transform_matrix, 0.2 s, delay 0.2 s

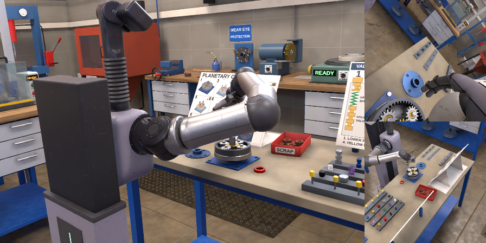R 384 -130 930, 0 -1 -100, 7 100 -1, 57, tips 13 5 105, 20 74 105, 5 75 105, -8 34 55. Base. Camera -599 -863 1268, 71 66 -24, 67 -74 -6
matrix: -0.997 0.072 0.002 0.384 0.072 0.997 -0.008 -0.130 -0.003 -0.007 -1.000 0.930; gripper: 0.057; thumb: 0.013 0.005 0.105; index: 0.020 0.074 0.105; middle: 0.005 0.075 0.105; ring: -0.008 0.034 0.055
base: 0.000 0.000 0.000

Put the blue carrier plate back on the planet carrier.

matrix: -0.931 0.364 -0.001 0.394 0.364 0.931 -0.001 -0.056 0.000 -0.001 -1.000 0.922; gripper: 0.045; thumb: 0.013 0.014 0.105; index: 0.020 0.069 0.105; middle: 0.005 0.069 0.105; ring: -0.009 0.034 0.055
